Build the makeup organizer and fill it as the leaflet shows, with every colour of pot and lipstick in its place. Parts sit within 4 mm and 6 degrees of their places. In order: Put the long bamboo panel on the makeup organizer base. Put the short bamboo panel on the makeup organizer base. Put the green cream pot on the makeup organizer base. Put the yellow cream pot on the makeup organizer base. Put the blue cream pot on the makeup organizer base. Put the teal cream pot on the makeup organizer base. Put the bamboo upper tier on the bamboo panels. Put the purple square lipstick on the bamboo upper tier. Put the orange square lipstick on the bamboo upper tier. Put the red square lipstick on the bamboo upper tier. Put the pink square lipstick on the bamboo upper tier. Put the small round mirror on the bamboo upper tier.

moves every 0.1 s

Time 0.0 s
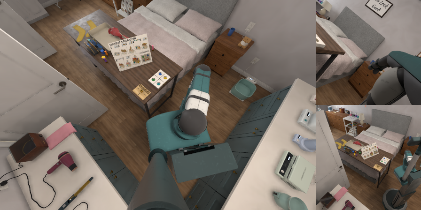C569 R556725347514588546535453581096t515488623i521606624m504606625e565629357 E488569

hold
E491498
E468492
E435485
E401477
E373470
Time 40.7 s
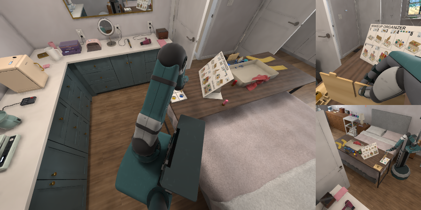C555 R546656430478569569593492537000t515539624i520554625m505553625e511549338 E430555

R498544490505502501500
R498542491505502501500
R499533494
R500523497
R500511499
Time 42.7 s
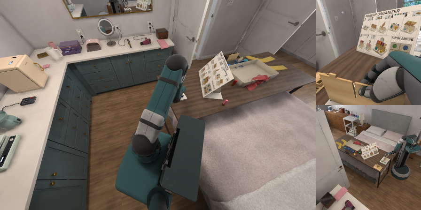C555 R546678426480564574594491534000t515539624i520554625m505553625e518566350 E430555

R501503501499500501500
R501503502498500501500
R501502503497500502500
R501501503497500502500
R501502503497500501500
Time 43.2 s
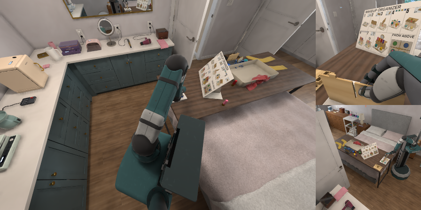C555 R547679428478566571594495534000t515539624i520554625m505553625e518566350 E430555

hold
R500500501499500500500
R500500500
hold
Rt500505499i500496499m500498499
Rt500502500i500499500m500499500
Rt500499500i500501500m500501500
Rt500497500i500503500m500503500
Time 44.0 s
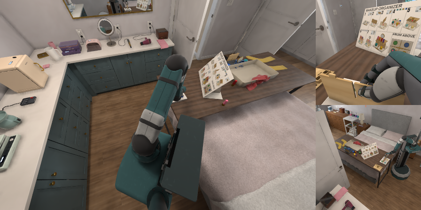C555 R547679428478567570594495534001t515538625i521555626m505554626e518566350 E430555

Rt500495500i500505500m500505500
Rt500494500i500506500m500508500
Rt500496500m500506500
hold
hold
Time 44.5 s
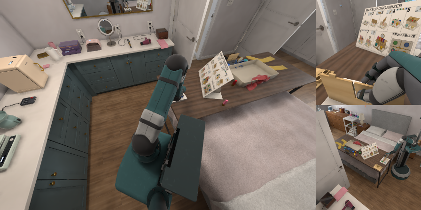C555 R547680428478567570594495534014t515532625i521561625m505562625e518566350 E430555

hold
R500498500
R500491500
R499482500t500497500i501503500m500503500
R492473502499499501500
R484467504498497501500
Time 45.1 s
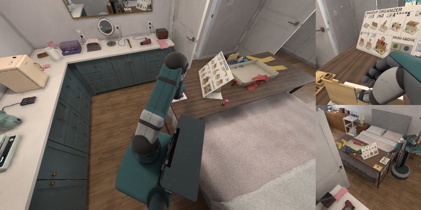C555 R545673428477568570594496535018t515530625i521563625m505564625e515561347 E430555

R475465507496495501500i500501500
R468464509495493502500
R464464510495493502500
R462463510495492502500
R462463511494492502500
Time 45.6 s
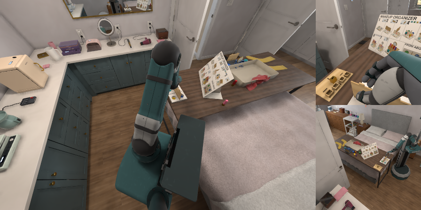C555 R530655432468572562589502545020t515529625i521564625m505565625e504547337 E430555

R462463511494492502500
R462464511495492502500
R462464510495492501500
R462464511495492501500
R462464511494493501500
